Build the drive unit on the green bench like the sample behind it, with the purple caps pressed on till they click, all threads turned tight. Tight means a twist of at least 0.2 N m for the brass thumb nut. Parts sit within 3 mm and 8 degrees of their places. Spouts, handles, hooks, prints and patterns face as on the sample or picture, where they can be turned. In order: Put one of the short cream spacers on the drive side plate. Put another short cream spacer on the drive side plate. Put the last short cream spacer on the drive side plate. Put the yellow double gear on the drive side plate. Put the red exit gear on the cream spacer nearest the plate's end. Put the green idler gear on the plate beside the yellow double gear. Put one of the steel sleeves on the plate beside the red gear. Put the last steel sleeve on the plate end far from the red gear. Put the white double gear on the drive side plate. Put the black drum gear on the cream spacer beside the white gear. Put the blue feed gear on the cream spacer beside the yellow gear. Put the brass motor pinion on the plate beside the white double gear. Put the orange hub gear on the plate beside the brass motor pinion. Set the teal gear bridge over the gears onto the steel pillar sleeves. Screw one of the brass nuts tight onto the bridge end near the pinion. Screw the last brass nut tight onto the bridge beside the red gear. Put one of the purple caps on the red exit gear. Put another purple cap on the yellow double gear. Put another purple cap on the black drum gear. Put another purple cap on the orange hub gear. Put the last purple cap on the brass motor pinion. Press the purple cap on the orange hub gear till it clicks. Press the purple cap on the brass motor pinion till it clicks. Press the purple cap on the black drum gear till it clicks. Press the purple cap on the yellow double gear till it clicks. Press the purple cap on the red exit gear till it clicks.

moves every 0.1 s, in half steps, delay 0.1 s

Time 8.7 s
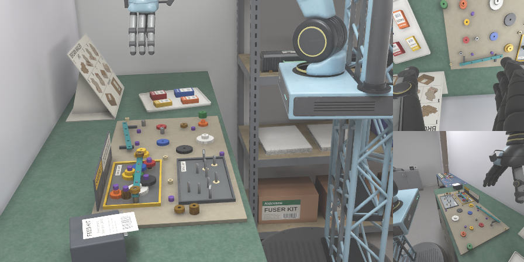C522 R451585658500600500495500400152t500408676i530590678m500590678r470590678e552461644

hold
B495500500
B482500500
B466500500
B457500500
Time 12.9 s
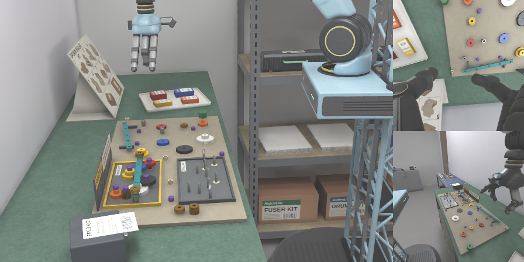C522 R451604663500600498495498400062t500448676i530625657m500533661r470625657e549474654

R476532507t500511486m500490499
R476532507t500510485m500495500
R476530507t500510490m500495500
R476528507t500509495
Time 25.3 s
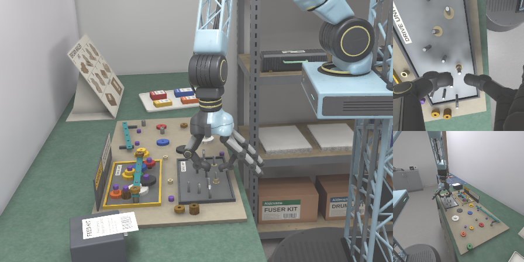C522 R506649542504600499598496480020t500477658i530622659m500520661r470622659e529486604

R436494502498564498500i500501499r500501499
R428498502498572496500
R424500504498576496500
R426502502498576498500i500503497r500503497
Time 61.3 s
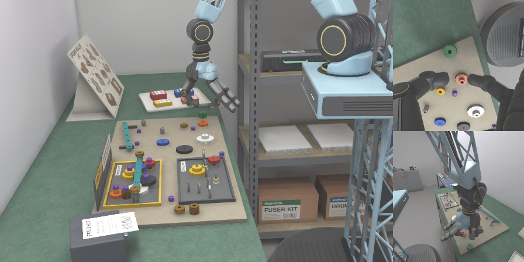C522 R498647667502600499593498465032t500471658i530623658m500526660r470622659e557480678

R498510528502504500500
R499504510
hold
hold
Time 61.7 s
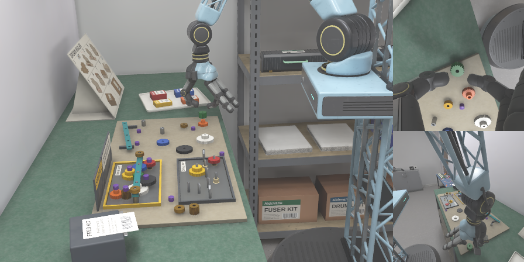C522 R497650675502600499592498461032t500471658i530623658m500526660r470622659e556483682

hold
hold
R500504500
R500510500
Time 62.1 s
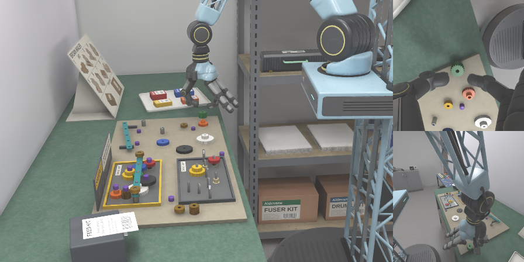C522 R497650674502600500592498461032t500471658i530623658m500526660r470622659e556482681

R500516500
R500518500
R500516500
R500514500
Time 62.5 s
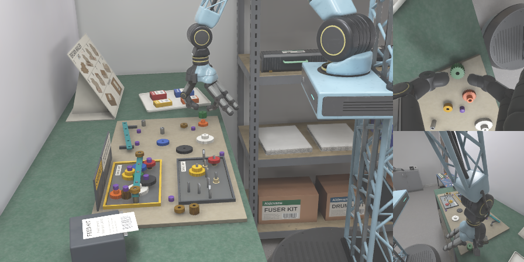C522 R497653674501600500592498461032t500471658i530623658m500526660r470622659e554484682

R500510500
hold
hold
R500500500
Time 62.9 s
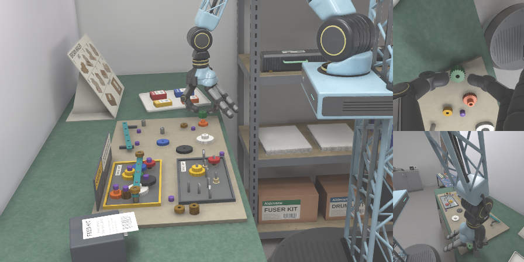C522 R497655675502600500592498461032t500471658i530623658m500526660r470622659e552485682

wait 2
Rt500502500m500498500r500503498
Rt500505500m500495500
Rm500495500
Rt500504500m500495500
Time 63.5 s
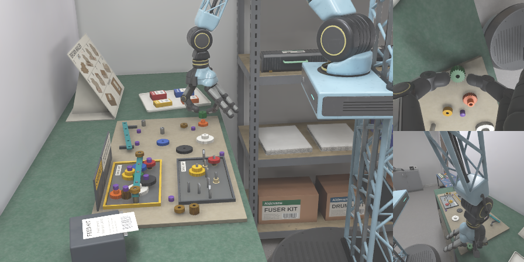C522 R497655674502600500592498461027t500474658i530623658m500524660r470624658e552485682

Rt500503500m500495500
Rt500503500m500495500
Rt500503500m500495500
Rt500500499i500501499m500498499
R500500500i500498501m500497498r500495505
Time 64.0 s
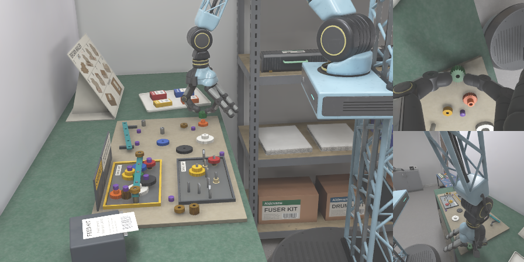C522 R497655675501600500592498461019t500477658i530623658m500519661r470624657e552485682

R500494500i500496503r500493506
R500486498t500503499i500496503m500496499r500493506
R501476486500498500500i500499501r500494505
R502468468500494500500r500494504
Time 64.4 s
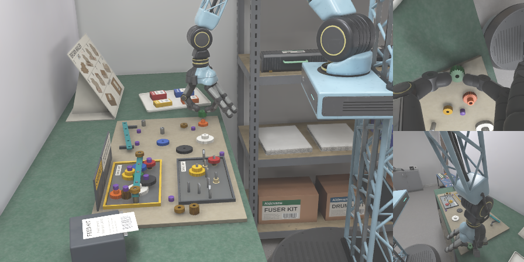C522 R497653674501600500592499461019t500476658i530615665m500518660r470619662e553485682

R501462440500490500500i500502498m500496498r500496503
R503460414500486500500
R502464390500484500500r500496502
R505470376498480500500i500496502r500497502
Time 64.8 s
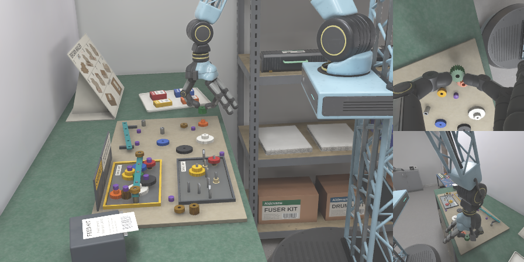C522 R497646663501600500595499468019t500476658i530615665m500518661r470614666e556479675

R506478370498478498500i500495504r500497502
R506488370498478498500i500494504
R504496368500480500500
R506500368498480500500i500499501
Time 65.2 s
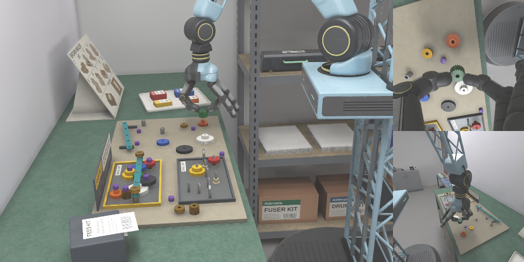C522 R498641636502600500598498482019t500476658i530611668m500518661r470610668e553475662

R506500370498478500500i500499500r500499500
R503500372498478500500
R504500370498480500500
R504500368498480500500e462510434
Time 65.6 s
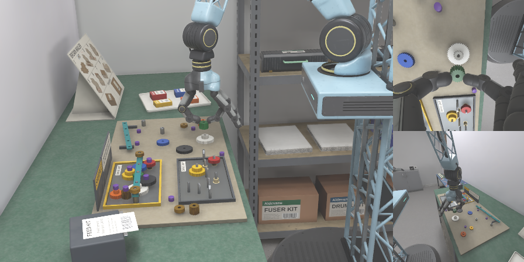C522 R499641608501600500600499498019t500476658i530608669m500518661r470608669e546475649

R505500370500478500500
R506500370500478500500
R503500370498480500500
R503500374498480500500
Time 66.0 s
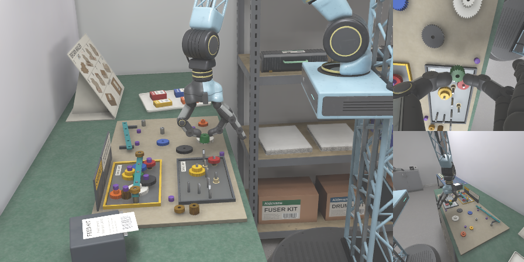C522 R500641580501600501599498513019t500476658i530608669m500518661r470609669e537478634

R505502384498482500500
R504504400498484500500
R502508430498488500500
R500508458500492500500
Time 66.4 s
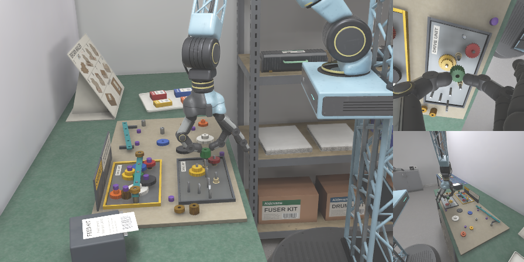C522 R501642555502600501596498526019t500476658i530608669m500518661r470609669e530483621

R501504482
hold
hold
R500500502498500500500
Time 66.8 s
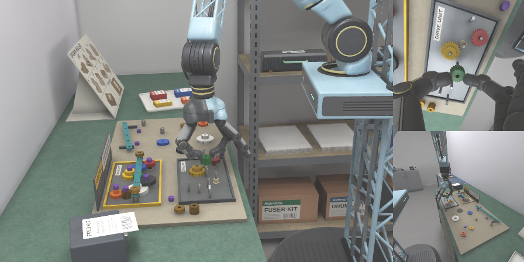C522 R501643550502600501595498530019t500476658i530608669m500518661r470609669e527485618

R500500500
hold
R500506500
R502514498
